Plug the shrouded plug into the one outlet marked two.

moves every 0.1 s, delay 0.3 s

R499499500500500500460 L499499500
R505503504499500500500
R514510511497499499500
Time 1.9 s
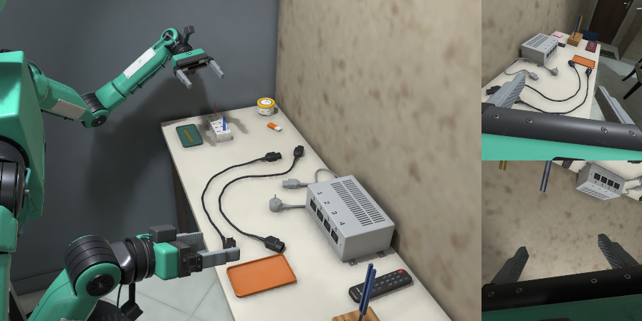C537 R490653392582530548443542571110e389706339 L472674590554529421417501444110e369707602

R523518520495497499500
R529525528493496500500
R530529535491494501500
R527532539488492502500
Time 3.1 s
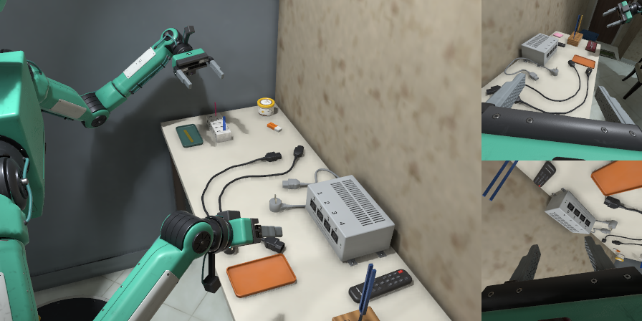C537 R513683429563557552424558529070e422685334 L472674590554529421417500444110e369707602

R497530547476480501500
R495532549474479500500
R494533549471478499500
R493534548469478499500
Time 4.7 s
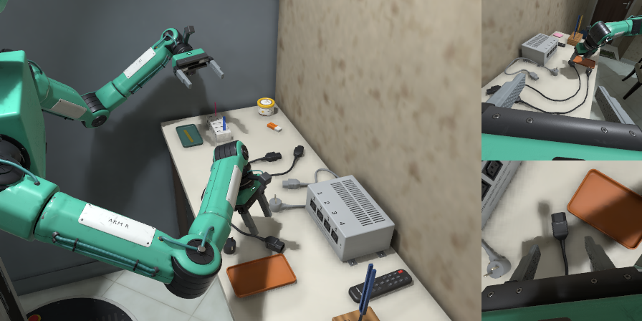C537 R514729483537591479451500413070e474680404 L472674590554529421417500444110e369707602

R499499499
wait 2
R500500498500500500484
R502506497
R505513496
R508519495500501500500
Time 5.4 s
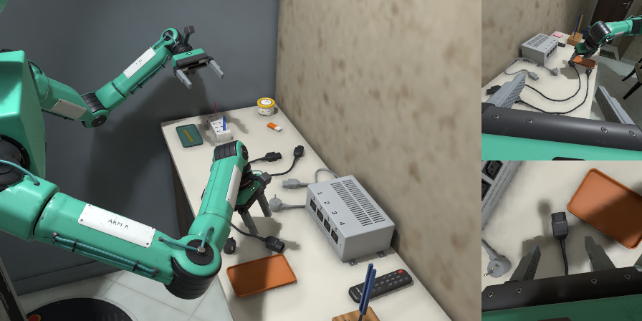C537 R514729483537591479451500413070e474680404 L472674590554529421417500444110e369707602

R509522494
R508522495
R508519495
R506516495
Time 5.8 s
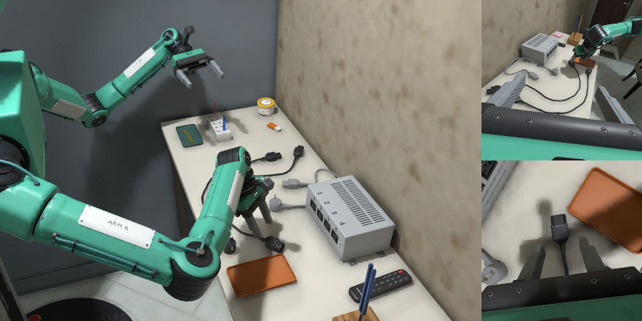C537 R517736482536591479450500414054e473683404 L472674590554529421417500444110e369707602

R504512496501501500500
R502506497
R500501499500500500500
hold
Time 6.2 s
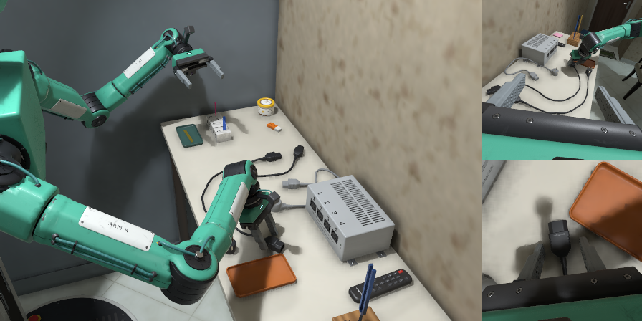C537 R520744480536591478449500414054e472685403 L472674590554529421417500444110e369707602

hold
R500499499500500500460
R500499499500500500460
R499499499500500500460
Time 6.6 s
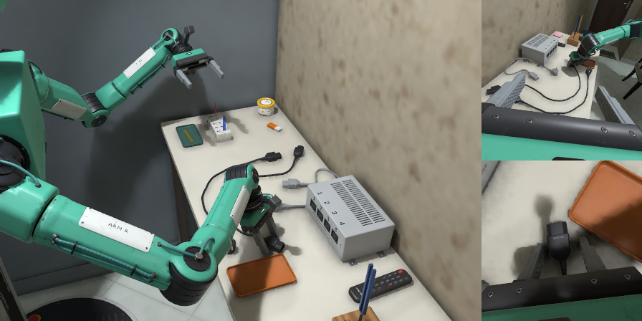C537 R521745480536591478449500414054e472685404 L472674590554529421417500444110e369707602

R499499499501500500490
R499499499501500500490
R499499499500500500490
hold
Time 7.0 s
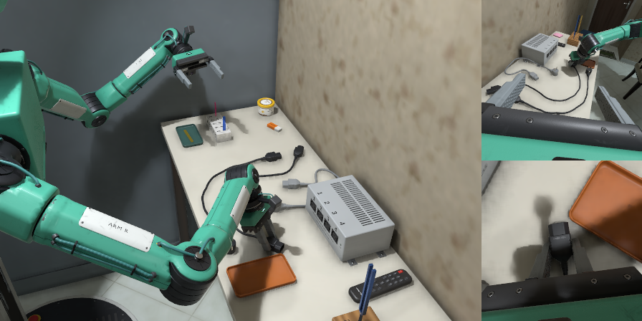C537 R521745480536591478449500414031e472685403 L472674590554529421417500444110e369707602

hold
hold
hold
R501488500
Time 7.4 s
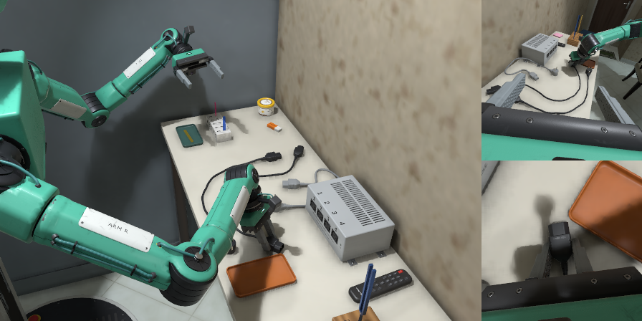C537 R521745479536591479449500414031e472685403 L472674590554529421417500444110e369707602

R503479501500499500500
R505479503500493500500
R506485504500487500500
R508488505500484500500e502494495
R510489506500482500500e502495496
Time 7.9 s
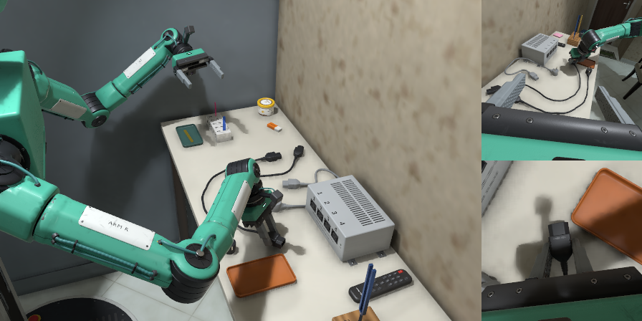C537 R522739480537591480453500412031e473682403 L472674590554529421417500444110e369707602

R511491507500482500500
R512492508500482500500
R513495508500482500500
R513496508500481500500
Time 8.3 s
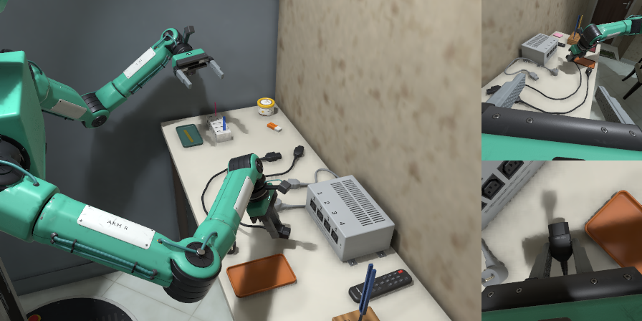C537 R527735483541591490477500403031e475679401 L472674590554529421417500444110e369708602

R513497508501481500500
R513498508501482500500
R512499507500483500500
R511499507500484500500
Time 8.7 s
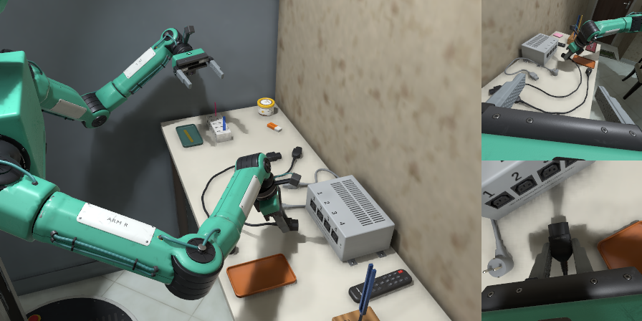C537 R533733487542591502505500400031e476676400 L472674590554529421417500444110e369708602

R509498505500487500500
R506498503500491500500
R503499501501495500500
hold
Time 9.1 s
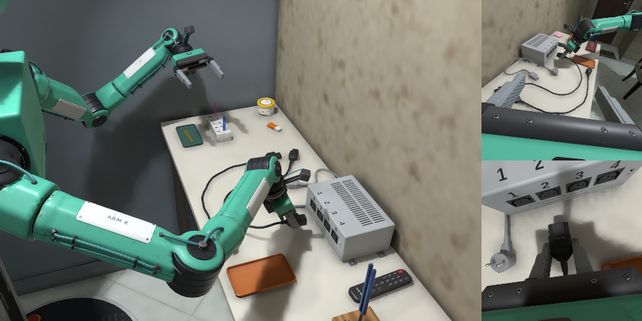C537 R538733490540591511528500404031e476674400 L472674590554529421417500444110e369708602

hold
hold
hold
R504500500
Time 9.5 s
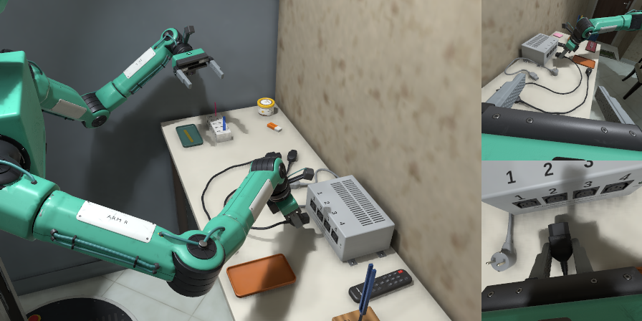C537 R539733491540591514532500405031e476674400 L472674590554529421417500444110e369708602

R509501501
R511501502 L499499499
R511500502499500499500
R511499503
R510499503
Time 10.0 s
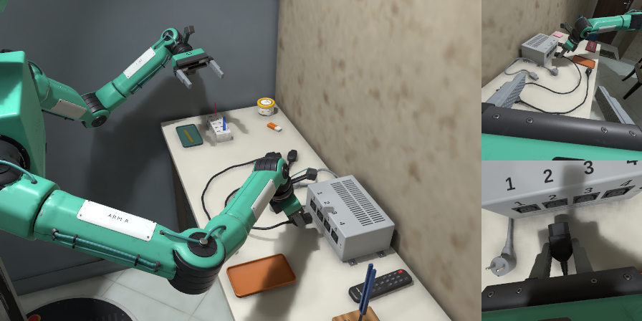C537 R542734492540591514532500405031e477674402 L472674590554529421417500444110e369708602

R508499501
R505499501
R504498501
R504498501
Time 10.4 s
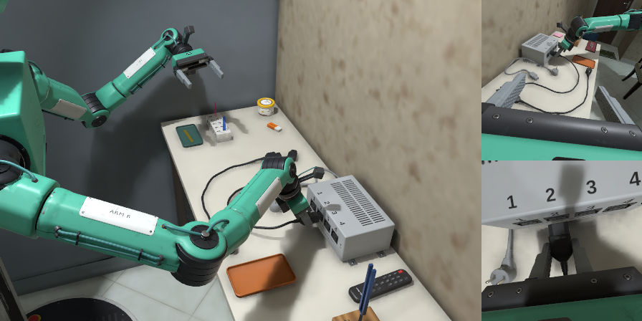C537 R547734493540591513532499405031e477673406 L472674590554529421417500444110e369708602

R504498500
R504499500
hold
hold
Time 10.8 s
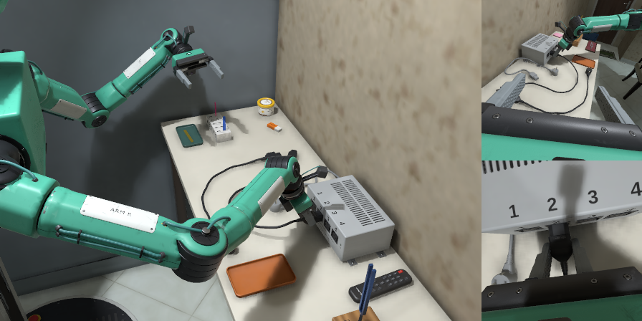C537 R549734494540591513532500405031e478673408 L472674590554529421417500444110e369708602

hold
R504499501
R508499502
R510499502501500499500
R511499503
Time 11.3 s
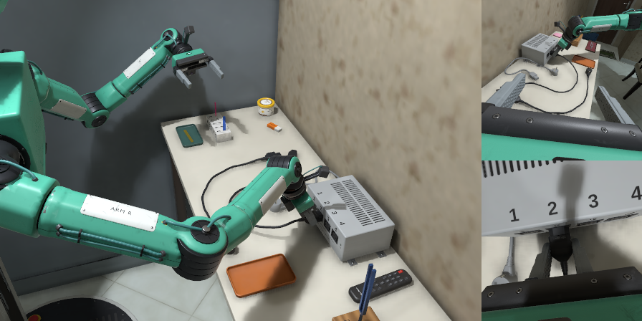C537 R550734494540591513532500405031e478673409 L472674590554529421417500444110e369708602

R512499503
R513499503501500497500
L501500499
R510499502
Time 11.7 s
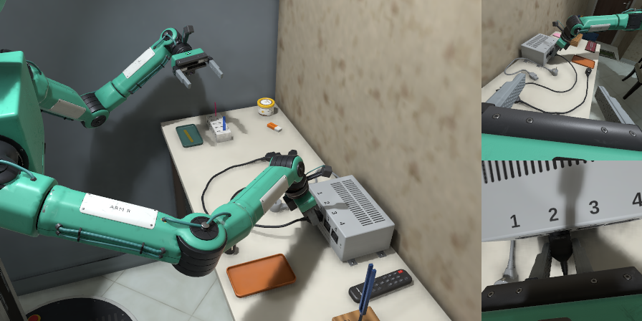C537 R552734495539591513532500405031e478672412 L471674590554529421417501444110e369708602

hold
hold
R505499501501500498500
R501499499
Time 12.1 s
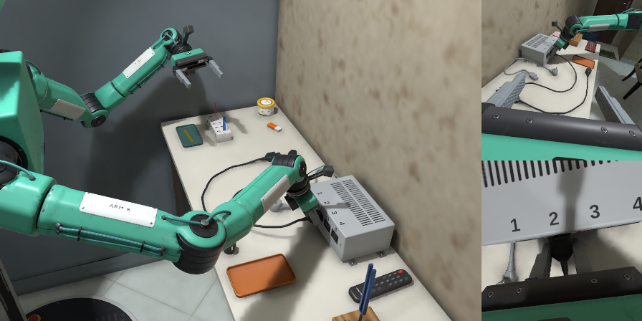C537 R552734495539591513532500405031e478672413 L471674590554529421417501444110e369708602

R499499499
R497499498
L498498499
R497498499500500500500
R496498498
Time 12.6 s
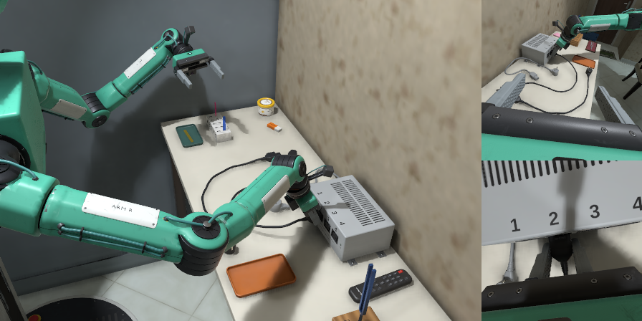C537 R552734495540591513532500405031e478672411 L472675590554529421417500444110e369708602

L498498498
hold
R497499499500500500534 L498498499
R498499499
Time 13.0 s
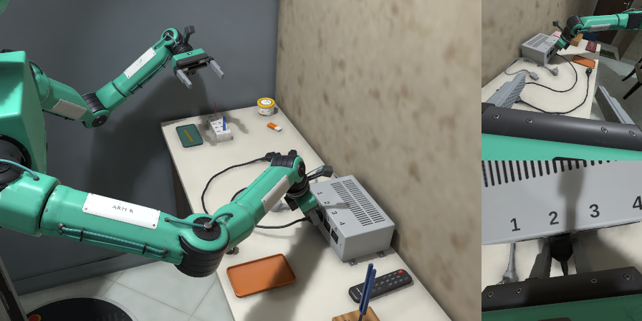C537 R552734495540590513532500405031e478672410 L472675590554529421417500444110e369708603

R499498499
R501499500
R500499500 L500500499
R495492497
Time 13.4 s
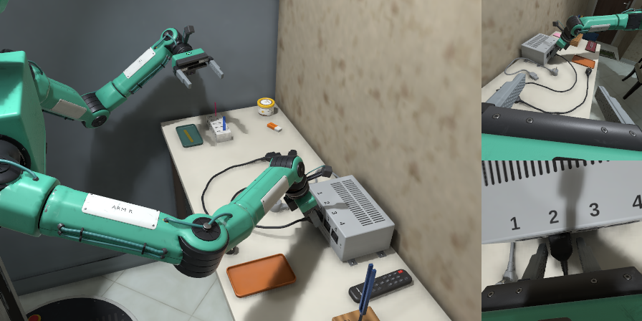C537 R552734494541590513532500405065e478672410 L472674590554529421417501444110e369708603

R489484495
R483476493e500496486 L499498498
R478471491
R474470490
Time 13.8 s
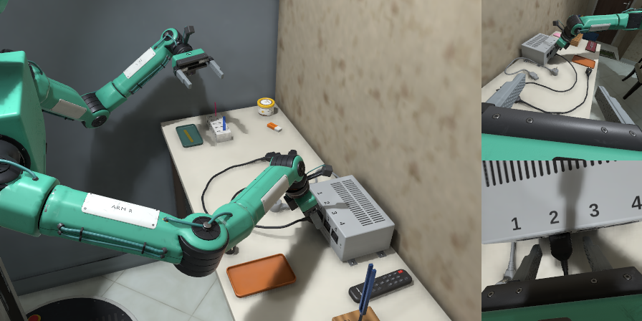C537 R551732494541590513532500405065e478671408 L472675590554529421417500444110e369708603

R473471490
R476475491
R481482493
R489491496
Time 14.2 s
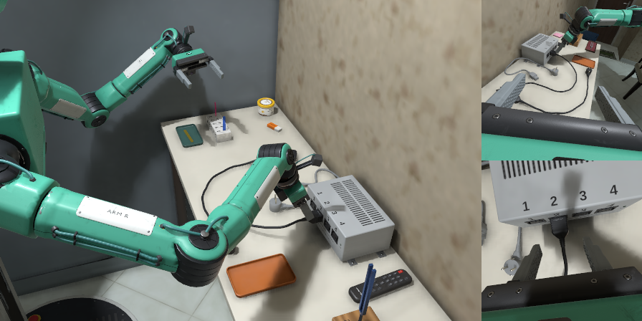C537 R541720491541590514532500405065e478667399 L472674590554529421417500444110e369707602

hold
hold
hold
hold
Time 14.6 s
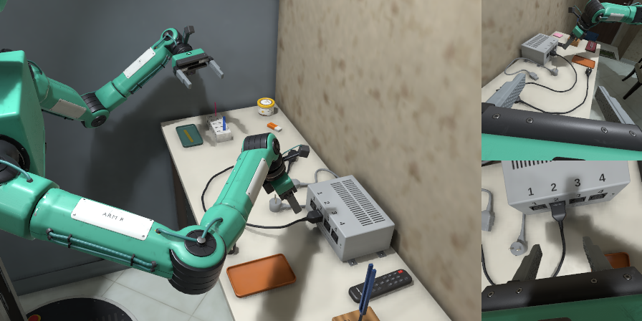C537 R535714489541590514532500405065e478666395 L472674590554529421417500444110e369707602

hold
hold
hold
hold
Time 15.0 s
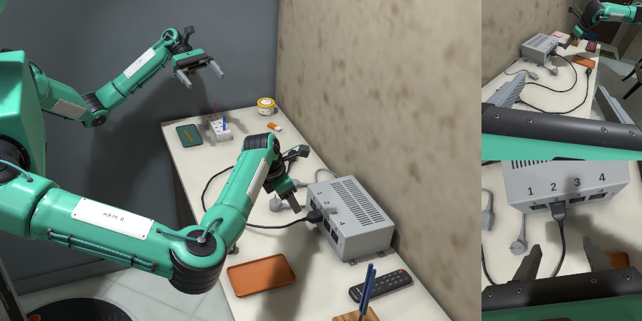C537 R535714489540590513532500405065e478666395 L472674590554529421417500444110e369707602

hold
hold
hold
hold
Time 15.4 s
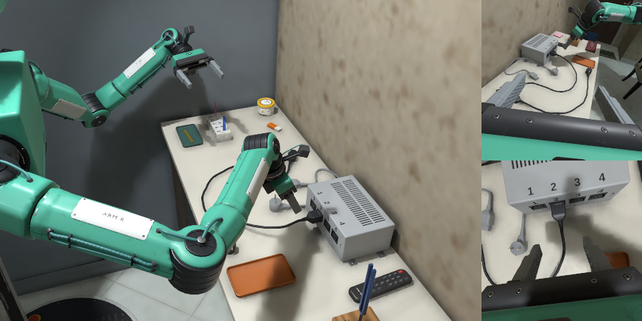C537 R535714489540591513532500405065e478666395 L472674590554529421417500444110e369707602

hold
hold
hold
hold
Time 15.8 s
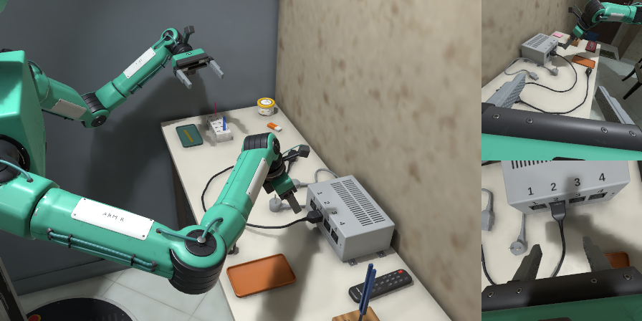C537 R535714489540591513532500405065e478666395 L472674590554529421417500444110e369707602

done
